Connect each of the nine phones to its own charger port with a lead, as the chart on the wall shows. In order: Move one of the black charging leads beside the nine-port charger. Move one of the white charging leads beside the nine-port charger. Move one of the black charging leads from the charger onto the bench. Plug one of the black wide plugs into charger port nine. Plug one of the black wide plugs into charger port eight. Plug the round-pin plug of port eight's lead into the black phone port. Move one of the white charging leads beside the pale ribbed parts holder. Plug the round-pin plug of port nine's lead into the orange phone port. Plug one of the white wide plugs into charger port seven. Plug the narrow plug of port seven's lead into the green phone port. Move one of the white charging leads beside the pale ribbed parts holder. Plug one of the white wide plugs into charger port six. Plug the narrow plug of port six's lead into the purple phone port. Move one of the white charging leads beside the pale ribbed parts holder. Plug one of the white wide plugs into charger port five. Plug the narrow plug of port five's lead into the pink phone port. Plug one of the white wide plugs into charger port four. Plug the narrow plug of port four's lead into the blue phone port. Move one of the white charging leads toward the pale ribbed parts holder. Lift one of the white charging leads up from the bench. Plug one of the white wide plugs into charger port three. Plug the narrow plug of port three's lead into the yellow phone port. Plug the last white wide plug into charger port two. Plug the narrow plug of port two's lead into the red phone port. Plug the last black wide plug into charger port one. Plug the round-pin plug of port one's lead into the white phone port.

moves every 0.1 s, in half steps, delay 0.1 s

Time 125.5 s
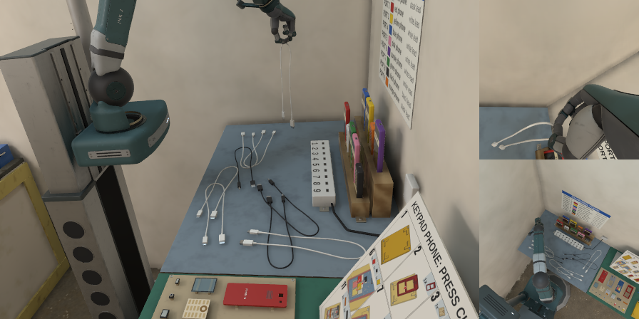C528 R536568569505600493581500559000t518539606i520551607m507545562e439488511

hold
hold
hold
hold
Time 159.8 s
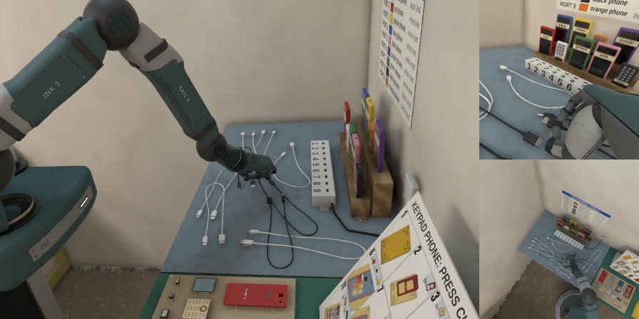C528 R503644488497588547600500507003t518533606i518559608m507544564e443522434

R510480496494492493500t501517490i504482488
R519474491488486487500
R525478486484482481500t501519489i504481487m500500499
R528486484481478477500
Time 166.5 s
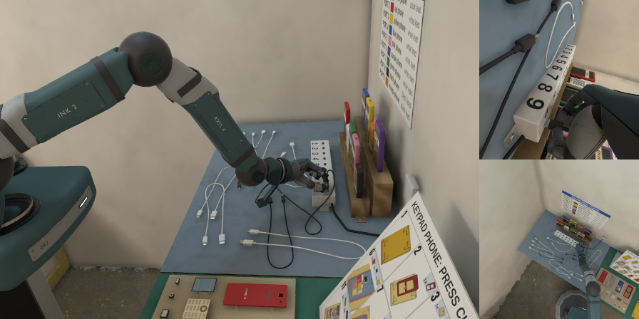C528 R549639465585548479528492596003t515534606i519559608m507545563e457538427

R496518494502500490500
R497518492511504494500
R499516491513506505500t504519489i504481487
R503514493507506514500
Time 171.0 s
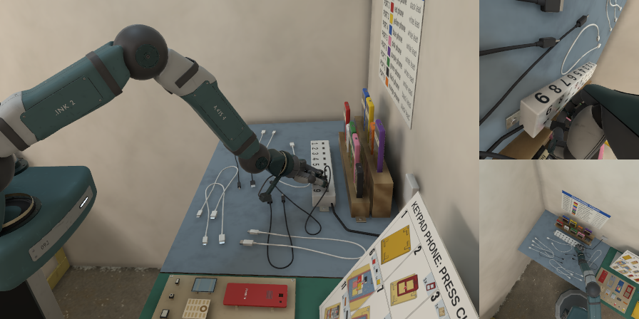C528 R549639466587543477513525596003t515534606i518559609m507545563e455535428

R499504502
R499508502
R500508500
hold
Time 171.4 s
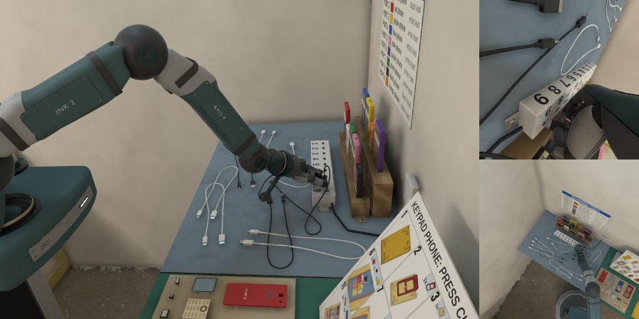C528 R549640467587543477513525596003t515534606i518559609m507545563e455535428

hold
R500500500
R500494500
R499490502
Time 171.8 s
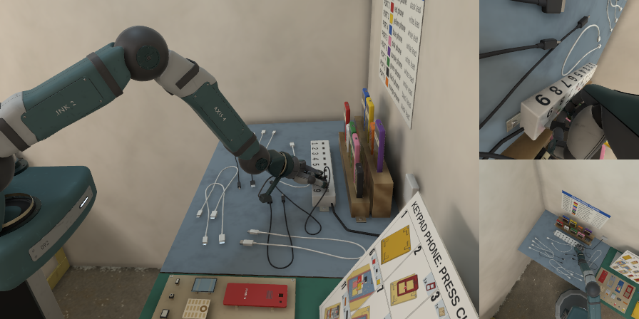C528 R549640467587543477513525596003t515534606i518559609m507545563e455536428

R501490503
R501496503
R502504501
R502508501
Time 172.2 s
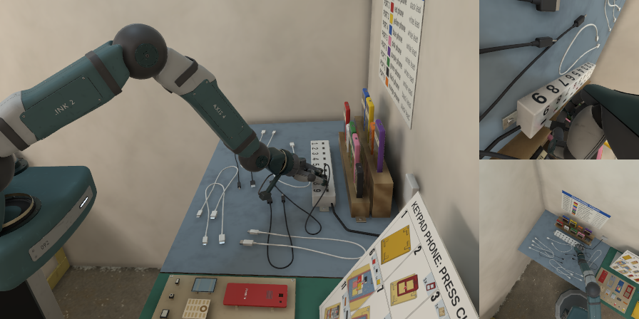C528 R549639467587543477513525596003t515534606i518559609m507545563e455535428

R502510501
R500506500
hold
R500504500500500500500
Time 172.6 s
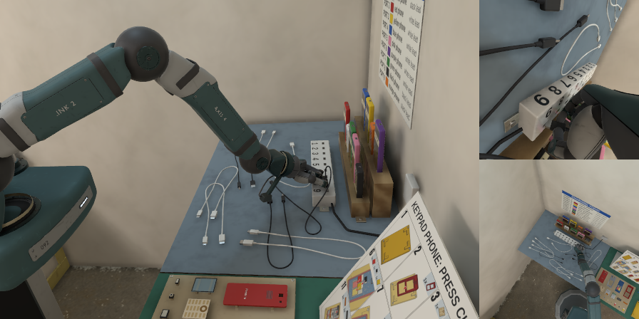C528 R549640467587543477513525596003t515534606i518559609m507545563e455536428

hold
R500502500
R500498500
R498494499
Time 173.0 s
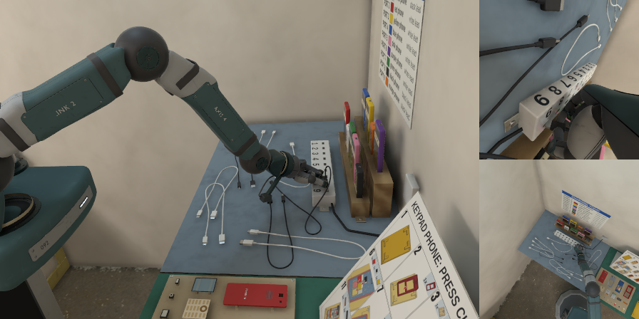C528 R549640467588543477513525596003t515534606i518559609m507545563e455536428

R496490498t505518490i505480486
R497490497
R497498497
R497504497
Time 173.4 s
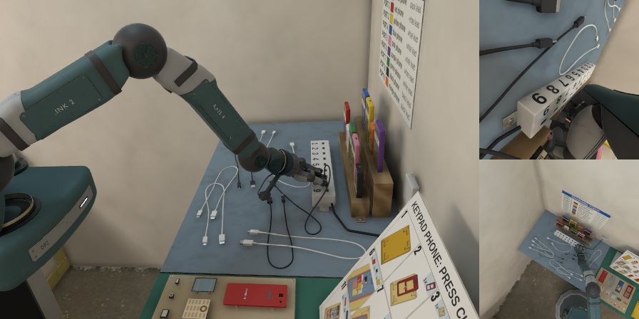C528 R548639467587543477513525596003t516533606i518559609m507545563e455535428

R496508498
R498510499
hold
hold
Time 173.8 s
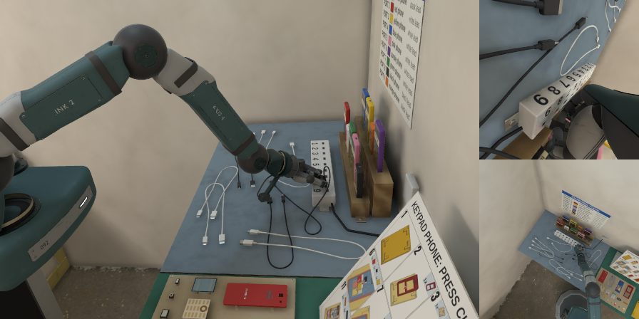C528 R548639467588542477513524596003t516533607i518559609m507545563e455535428

hold
R499504497
R499500497
R501496498
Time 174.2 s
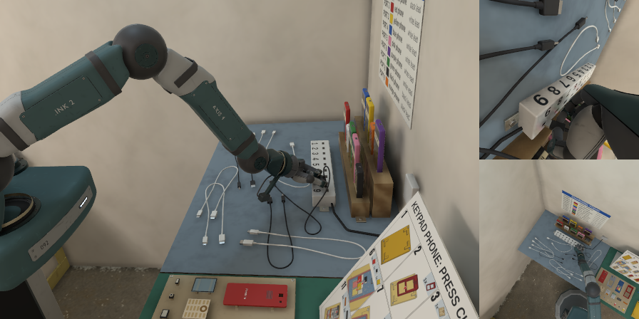C528 R548639467588543477513525596003t516533607i518559609m507545563e455535428

R501494498
R501498498
R501504498
R501510498
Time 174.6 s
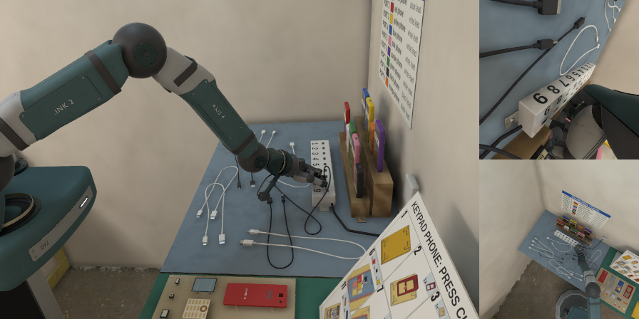C528 R548639466587543477513525596003t517533607i518559609m507545563e455534428

R500508500
R498510499
hold
hold
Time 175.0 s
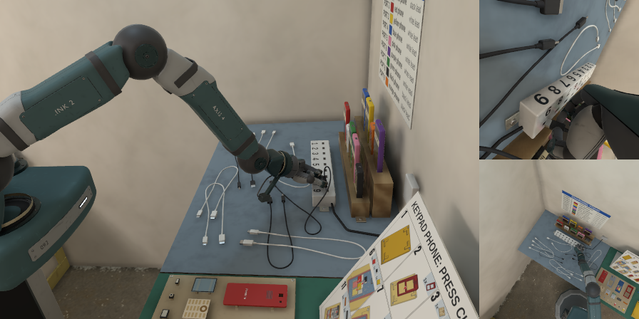C528 R548639467588542477513524596003t516533607i518559609m507545563e455535428

R499504497
R501500498
R503498499
R504494500
